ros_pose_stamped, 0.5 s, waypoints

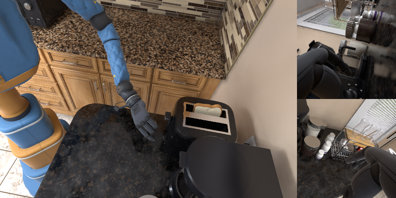R 430 43 417, 0 0 -100, 100 0 0, 96, tips 17 -13 122, 29 106 123, 6 107 125, -18 107 121. L 504 433 58, 72 37 -58, -68 50 -53, 19, tips 16 -22 124, 26 -71 125, 6 -44 75, -13 -41 66. Camera 723 180 700, -45 41 -79, 58 81 8
right_pose: {position: {x: 0.4295, y: 0.0426, z: 0.4166}, orientation: {x: -0.707, y: -0.707, z: 0.001, w: 0.001}}
right_gripper: {position: 0.0960}
right_thumb: {thumb_x: 0.0168, thumb_y: -0.0127, thumb_z: 0.1219}
right_index: {index_x: 0.0291, index_y: 0.1060, index_z: 0.1235}
right_middle: {middle_x: 0.0056, middle_y: 0.1070, middle_z: 0.1246}
right_ring: {ring_x: -0.0180, ring_y: 0.1068, ring_z: 0.1211}
left_pose: {position: {x: 0.5044, y: 0.4327, z: 0.0581}, orientation: {x: -0.497, y: 0.738, z: -0.054, w: 0.454}}
left_gripper: {position: 0.0187}
left_thumb: {thumb_x: 0.0165, thumb_y: -0.0221, thumb_z: 0.1237}
left_index: {index_x: 0.0257, index_y: -0.0708, index_z: 0.1249}
left_middle: {middle_x: 0.0056, middle_y: -0.0437, middle_z: 0.0748}
left_ring: {ring_x: -0.0131, ring_y: -0.0405, ring_z: 0.0663}

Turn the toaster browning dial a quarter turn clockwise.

right_pose: {position: {x: 0.4301, y: 0.0427, z: 0.4165}, orientation: {x: -0.707, y: -0.707, z: 0.000, w: 0.001}}
left_pose: {position: {x: 0.5301, y: 0.4575, z: 0.0440}, orientation: {x: -0.497, y: 0.738, z: -0.053, w: 0.453}}
left_gripper: {position: 0.0173}
left_thumb: {thumb_x: 0.0165, thumb_y: -0.0231, thumb_z: 0.1237}
left_index: {index_x: 0.0252, index_y: -0.0702, index_z: 0.1248}
left_middle: {middle_x: 0.0056, middle_y: -0.0437, middle_z: 0.0744}
left_ring: {ring_x: -0.0131, ring_y: -0.0405, ring_z: 0.0658}
